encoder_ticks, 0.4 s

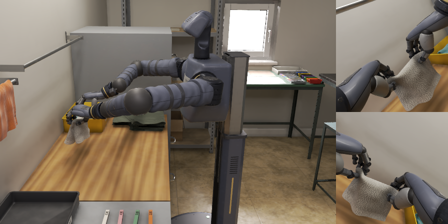R joints 80 44 -91 117 18 -72 93, 601 -119 188, 43 11 -90, 90 -8 42, 8, tips 18 41 122, 21 63 125, 4 65 124, -13 61 122, -27 63 109. L joints 95 33 -114 105 0 -35 107, 620 -1 186, 44 -37 -82, -73 39 -56, 7, tips 15 -41 121, 22 -62 125, 4 -64 125, -13 -61 121, -28 -61 109. Torso joints 682. Base. Camera 402 1442 731, -13 -93 -33, -99 14 1
2961,2545,1014,3384,2255,1229,3106,8,18,41,122,21,63,125,4,65,124,-13,61,122,-27,63,109,3129,2426,752,3245,2052,1645,3267,7,15,-41,121,22,-62,125,4,-64,125,-13,-61,121,-28,-61,109,682,0,0,2048

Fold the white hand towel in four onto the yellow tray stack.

2992,2622,1015,3359,2350,1360,3004,0,17,48,119,20,57,123,4,63,124,-13,62,122,-27,63,109,3159,2339,750,3229,2159,1552,3245,0,17,-48,119,21,-54,122,4,-62,123,-13,-61,121,-28,-61,109,682,0,0,2048
